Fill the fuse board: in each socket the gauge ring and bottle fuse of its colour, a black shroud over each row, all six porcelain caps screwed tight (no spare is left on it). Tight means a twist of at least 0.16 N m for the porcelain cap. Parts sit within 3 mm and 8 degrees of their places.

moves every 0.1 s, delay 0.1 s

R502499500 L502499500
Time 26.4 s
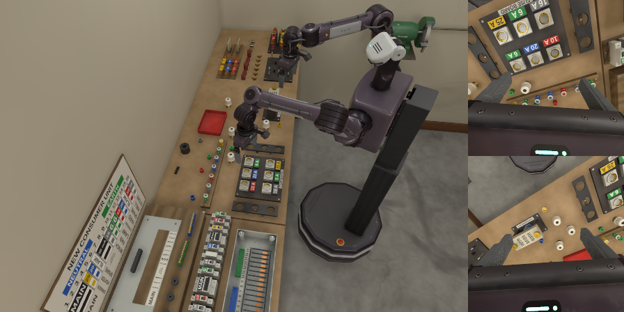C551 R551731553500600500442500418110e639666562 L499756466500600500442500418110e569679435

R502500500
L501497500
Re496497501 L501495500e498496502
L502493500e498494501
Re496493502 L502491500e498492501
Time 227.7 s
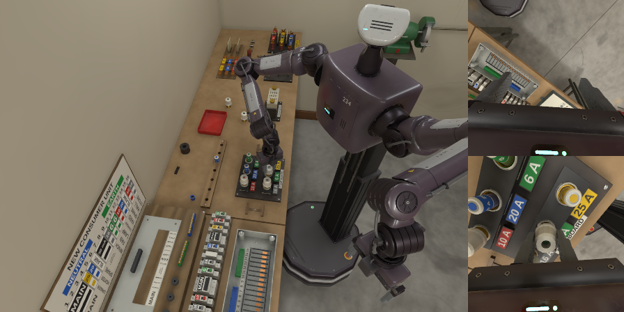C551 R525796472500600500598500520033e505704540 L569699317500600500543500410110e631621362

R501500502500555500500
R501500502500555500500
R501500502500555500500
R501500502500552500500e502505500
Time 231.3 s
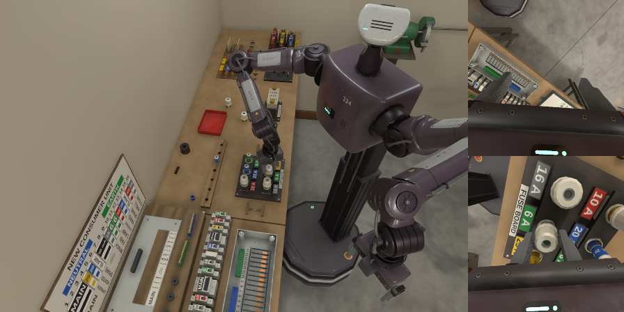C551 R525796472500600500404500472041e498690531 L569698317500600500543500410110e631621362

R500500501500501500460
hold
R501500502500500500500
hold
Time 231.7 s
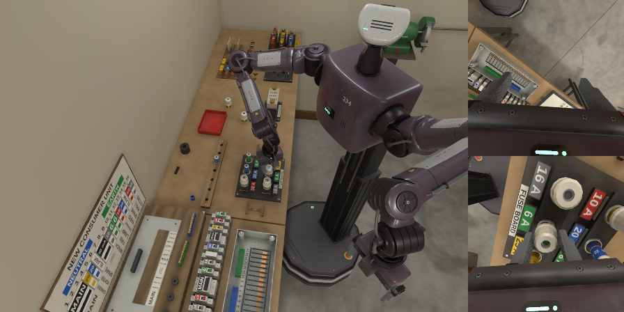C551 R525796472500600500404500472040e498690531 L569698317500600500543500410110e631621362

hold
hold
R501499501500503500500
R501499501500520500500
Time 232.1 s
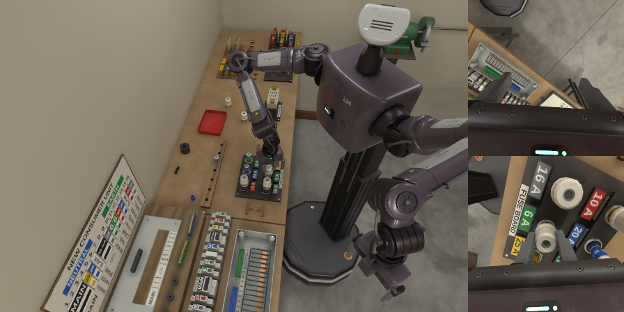C551 R525796472500600500404500474033e498690531 L569699317500600500543500410110e631621362

R501499501500539500500
R501499501500550500500
R501499501500554500500
R501499501500555500500e503508506
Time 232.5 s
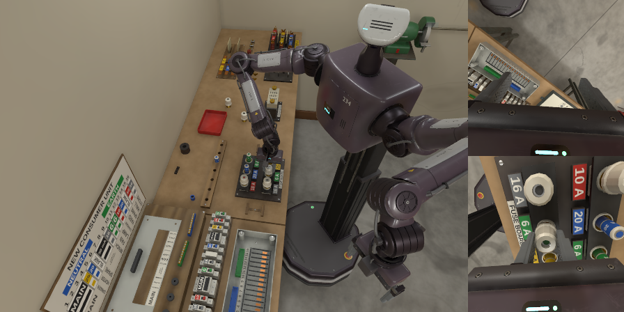C551 R525796472500600500405500532033e499693533 L569698317500600500543500410110e631621362

R500499501500555500500
R500499501500555500500
R500499502500555500500e503506504
R500499502500555500500
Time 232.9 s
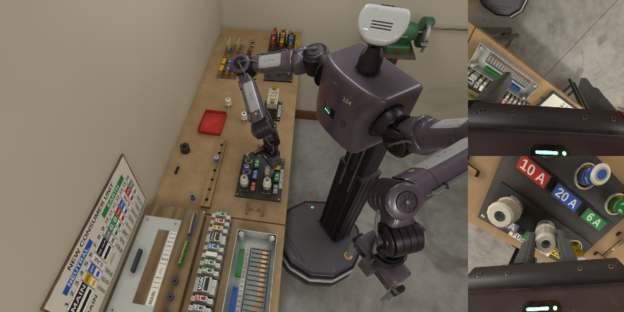C551 R525796472500600500460500592033e501697536 L569698317500600500543500410110e631621362

R500499502500555500500
R500499502500555500500
R500499502500555500500e503505502
R500499502500555500500
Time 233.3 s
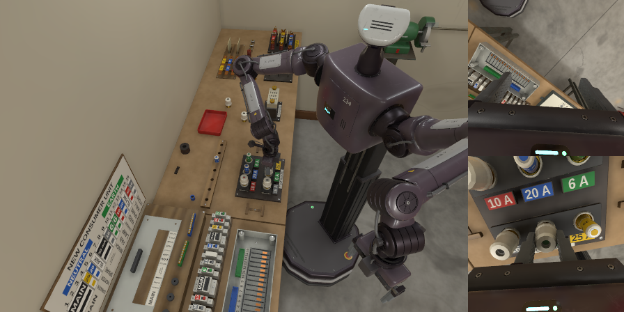C551 R525796472500600500541500591033e503701538 L569698317500600500543500410110e631621362

R500499502500555500500
R500499502500555500500
R500499502500555500500e503505502
R501499502500555500500
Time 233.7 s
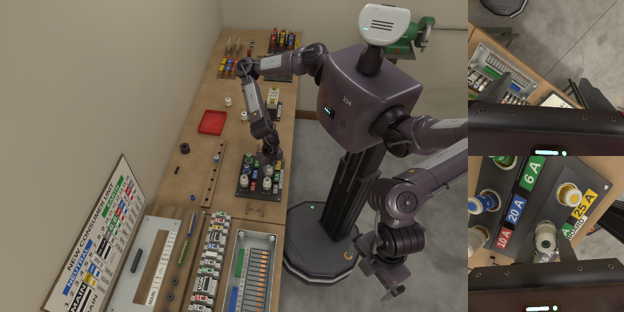C551 R525797472500600500595500530033e505704539 L569698317500600500543500410110e631621362

R501499502500555500500
R501499502500555500500
R501499502500555500500e502504502
R501499502500552500500
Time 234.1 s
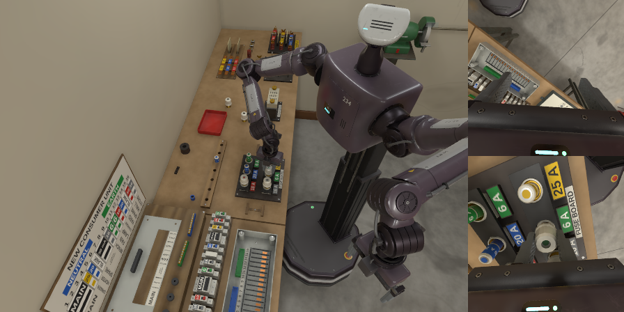C551 R525797472500600500581500441033e507707541 L569699317500600500543500409110e631621362

R501499502500546500500
R501499502500529500500
hold
hold
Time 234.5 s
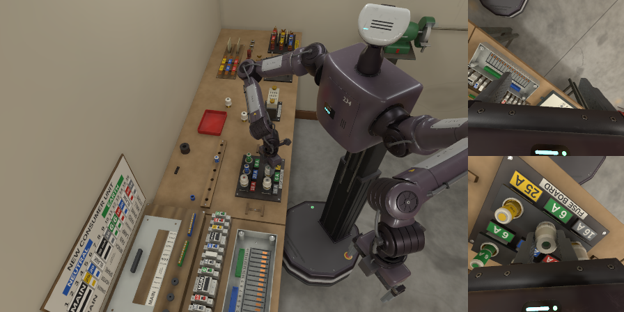C551 R525797472500600500549500413034e508708541 L570698317500600500543500410110e631621362

hold
R499499501500502500510
hold
hold
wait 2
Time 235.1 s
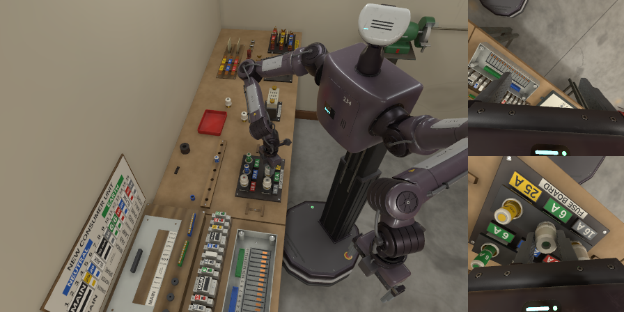C551 R525796472500600500549500413040e508708541 L569698317500600500543500410110e631621362

hold
R501498501500497500500
R502493501499492501500e496493499
R501485501499482501504e489480496
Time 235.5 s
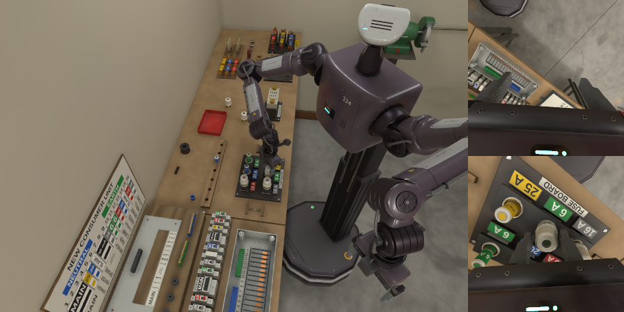C551 R525796472500600500549500413044e507708541 L569698317500600500543500409110e631621362

R501477502500470500500e485471493
R498476512501467500500e493474506
R494484529500472500500e508478528
R492492544500475499500
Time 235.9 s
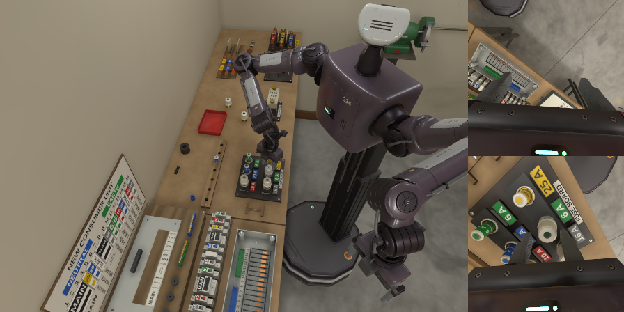C551 R524788474499600500578501438048e503698541 L569699317500600500543500410110e631621362

R490497553500472500500
R488501556500469500500
R488503556500467500500
R488504555500465500500
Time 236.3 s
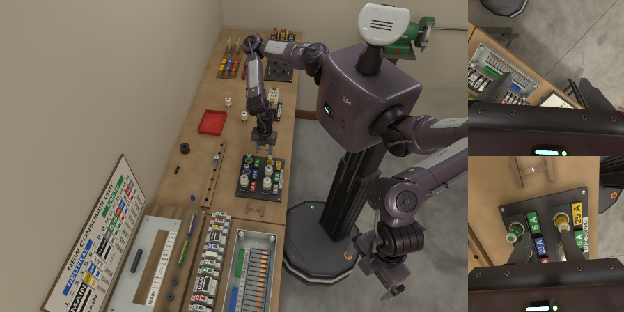C551 R519786495500600500597500475048e516689563 L569698318500600500543500409110e631621362

R488504554500463500500
R488503554500463501500
R488503554500463501500
R488504555500462500500
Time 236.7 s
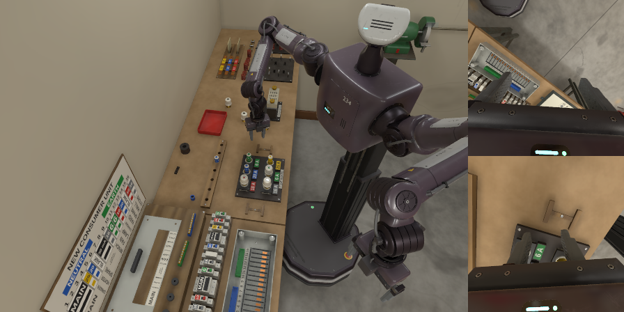C551 R513788519500600500596500529048e535680579 L569698317500600500543500410110e631621362

R488504555501462500500
R488504554500463501500e524492508
R488504554500464501500
R489505554500466501500
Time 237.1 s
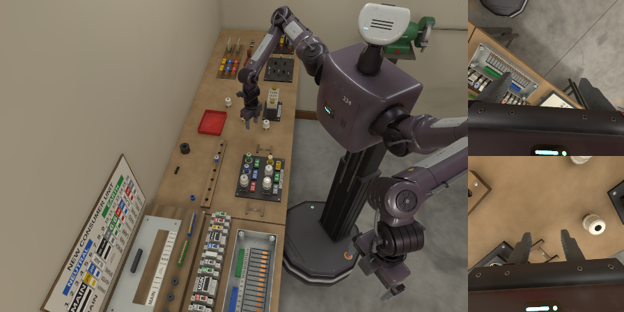C551 R507790543500600500566500576048e548674584 L569698318500600500543500410110e631621362

R489506554500468500500
R490508549501471500500
R491510542501476500500
R493509529500483501500
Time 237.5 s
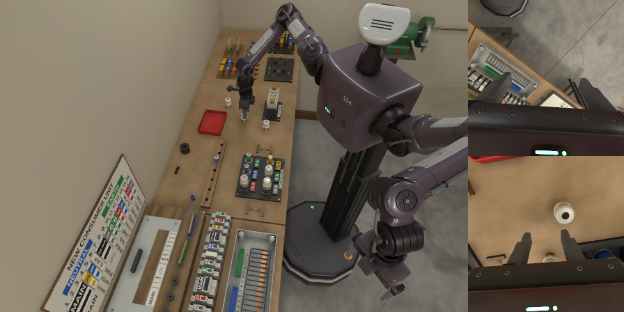C551 R501793568500600500519500598048e550671585 L569698318500600500543500410110e631621362

R497507515500490501500
R501505505
R502502501500499500500
hold
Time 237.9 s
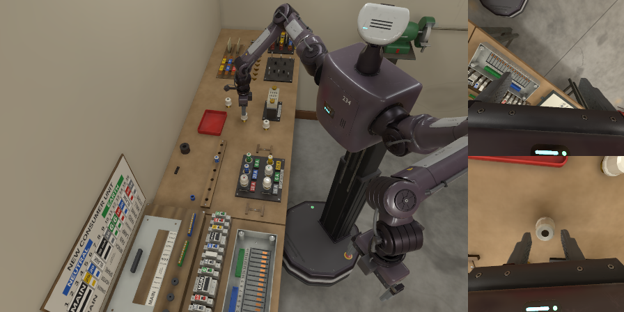C551 R499797574500600500506500600048e549672584 L569698318500600500543500409110e631621362

hold
hold
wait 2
R501499498
hold
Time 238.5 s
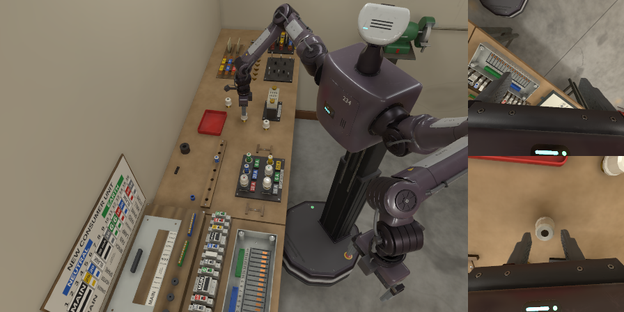C551 R499797574500600500506500600048e549672584 L569698318500600500543500410110e631621362

hold
hold
R501503500
R501508499
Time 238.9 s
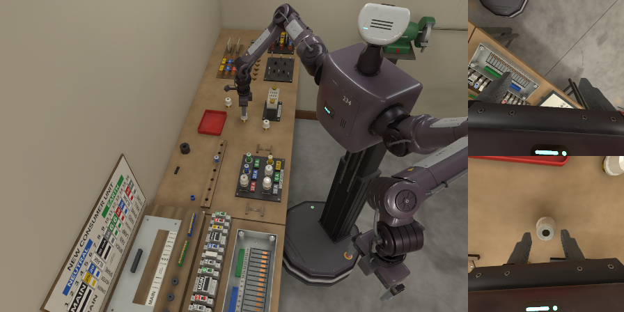C551 R499797574500600500506500600048e549672584 L569698318500600500543500410110e631621362

R501515499
R501520500500500500478
R501516501
R501509500500500501460
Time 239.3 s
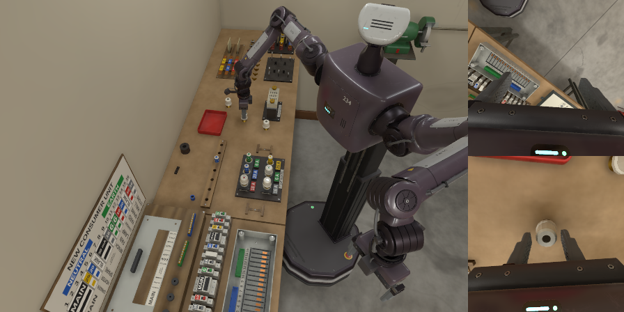C551 R499803573500600500506500600048e544674583 L569698318500600500543500410110e631621362

R502503499500500501460
R502500500501500500462
hold
R501499500500500500500
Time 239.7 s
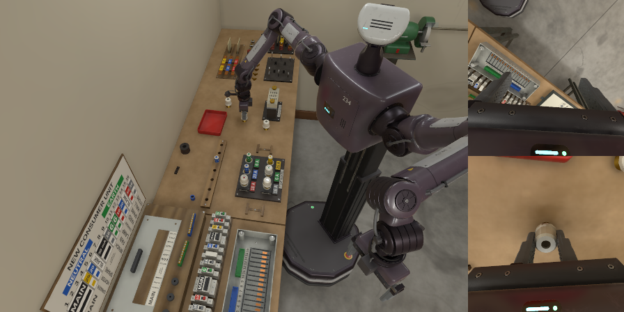C551 R499806573500600500506500600033e543675583 L569698318500600500543500410110e631621362

R500495500
R501491498500498500500
R501485486500489500500
R501480472500479500500
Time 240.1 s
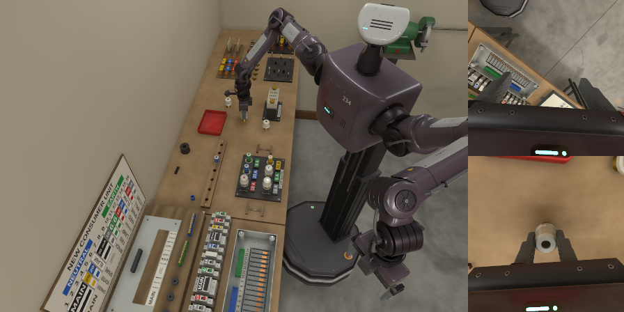C551 R499804573500600500505500600033e544674583 L569698318500600500543500410110e631621362

R500479459500470500500
R500481451500464500500
R500483448500461500500
R500484448500458500500
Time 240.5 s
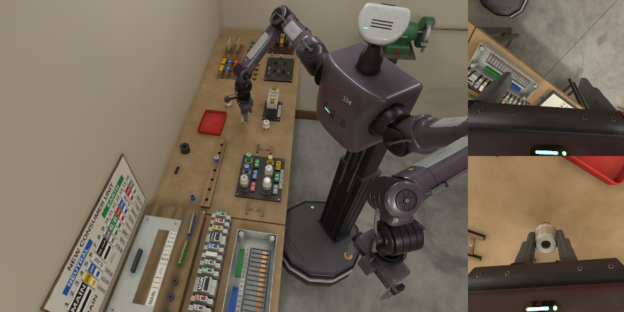C551 R499795557500600500463500593033e545673583 L569698318500600500543500410110e631621362

R500485448500456500500
R500485447500455500500
R500485447500455500500
R500486448500454500500
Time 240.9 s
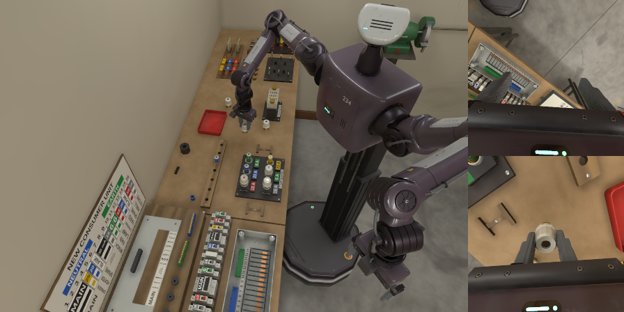C551 R499788531500600500409500542033e536679579 L569698318500600500543500410110e631621362

R500486447500454500500
R501486447500455499500e463514476
R500486448500456499500e462513471
R499486448500456500500e463512468
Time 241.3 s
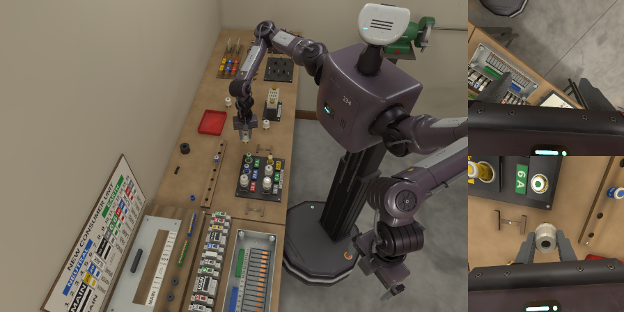C551 R500783510500600500402500482033e525684573 L569698318500600500543500410110e631621362

R502490447500459500500e463511462
R500492447499462500500e463503457
R501500455500468500500e467496457
R500506465500475500500e475494464
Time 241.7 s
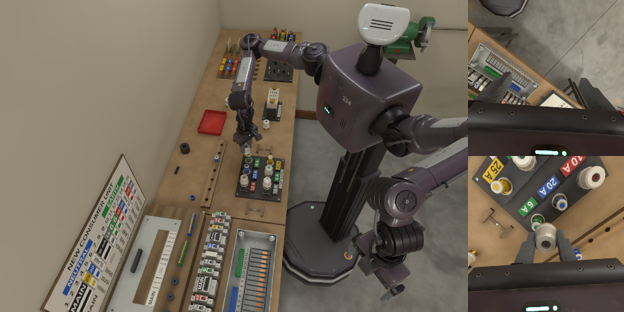C551 R499778487500600500432500427033e509688556 L569698317500600500543500409110e631621362

R500508480499485500500e486496476
R501507494499493500500e494497489
R501504501499497500500e498498496
hold
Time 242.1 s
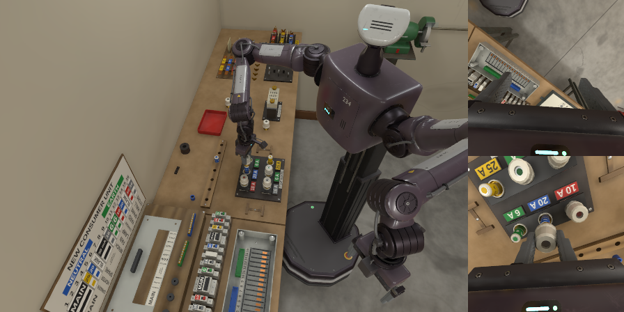C551 R500782476500600500453500412033e502685545 L569699317500600500543500410110e631621362

hold
hold
hold
hold
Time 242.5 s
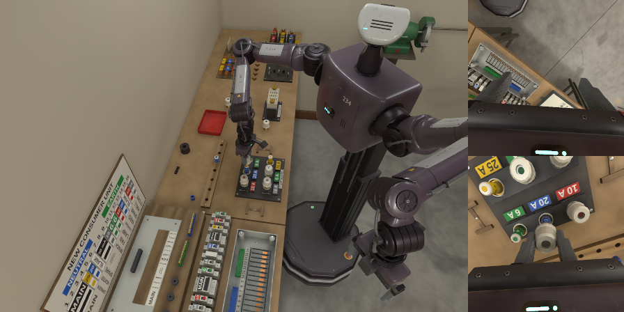C551 R499782476500600500454500411033e502685545 L569698317500600500543500410110e631621362

hold
R501500502
hold
hold
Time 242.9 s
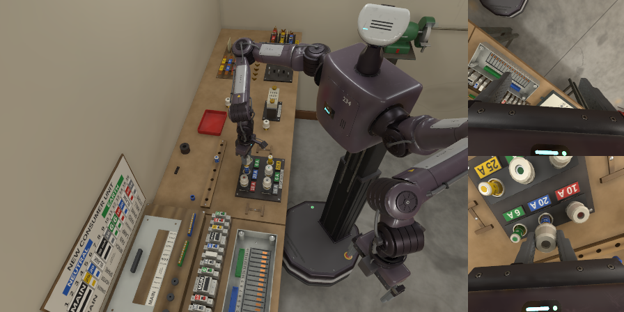C551 R499782476500600500454500411033e502685545 L569698317500600500543500410110e631621362

hold
R500501502
R500505503
R500511502
R500516501500500501500
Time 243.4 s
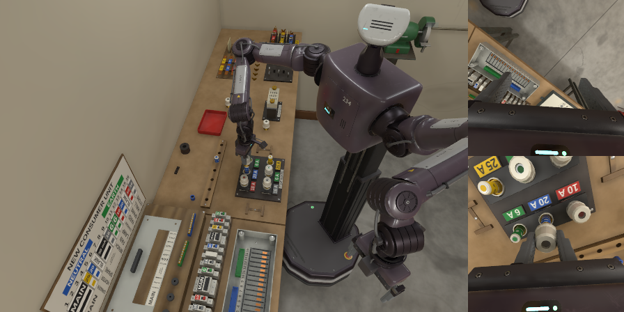C551 R499783477500600500454500411033e503686545 L569698317500600500543500410110e631621362

R501517501
R501515501
R501510501
R501505501
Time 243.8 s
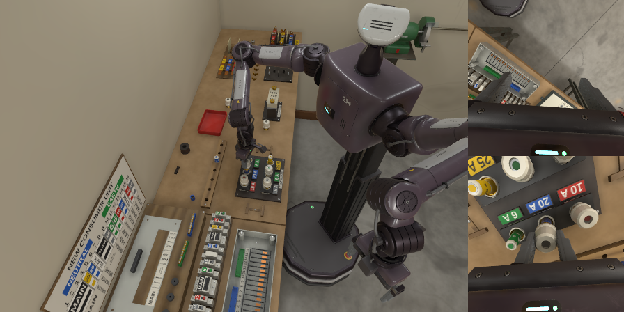C551 R499790477500600500454500411033e502689544 L569698317500600500543500410110e631621362

hold
hold
hold
R500501501
R501504501
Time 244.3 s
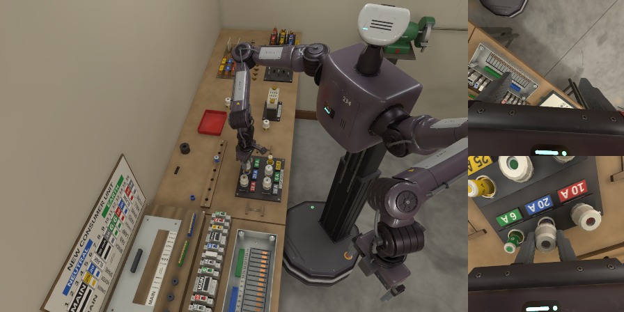C551 R499792477500600500454500411033e502689544 L569698317500600500543500410110e631621362

R501507501
R501508501
R501506501
R501504501500503500500
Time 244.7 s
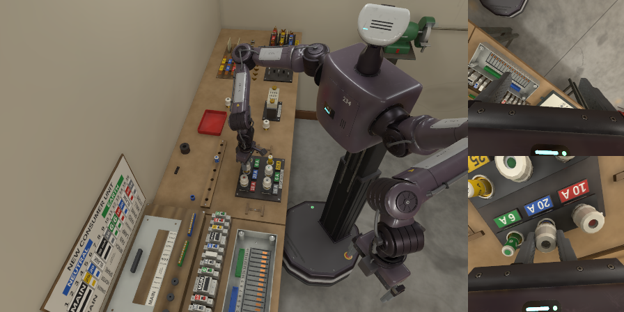C551 R499795477500600499454499411033e502691543 L569698317500600500543500410110e631621362

R501501501501517500500
R501501502500534500500
R501501502500546500500
R501501502500553500500
